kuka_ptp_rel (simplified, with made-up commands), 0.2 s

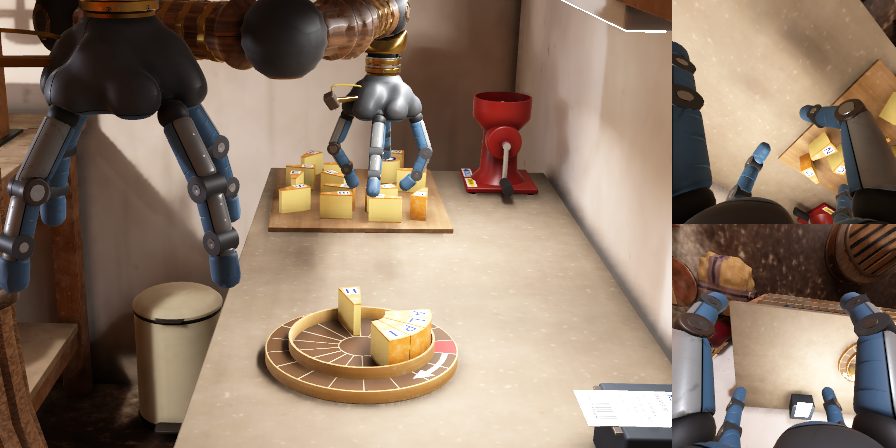R joints 38 107 -84 83 106 -97 -43, 757 -200 311, 0 0 -100, 0 100 0, 195, tips 0 -110 179, 109 0 179, 0 109 179, -109 0 179. L joints -7 92 90 122 -91 -92 -82, 405 607 125, 3 -4 -100, -84 -55 0, 68, tips 0 44 179, 145 0 159, 0 -44 179, -146 0 157. Torso joints 271. Base. Camera 1370 -680 573, -60 73 -31, 77 64 1

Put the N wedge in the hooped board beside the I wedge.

R: PTP_REL {A1 0.02, A2 -0.22, A3 0.06, A4 0.11, A5 -0.21, A6 0.00, A7 0.08}
L: PTP_REL {A1 6.71, A2 -0.89, A3 -0.02, A4 -3.02, A5 0.45, A6 0.32, A7 -6.12}
L: GRIP(67.8)
SET_torso({t1 1.7})
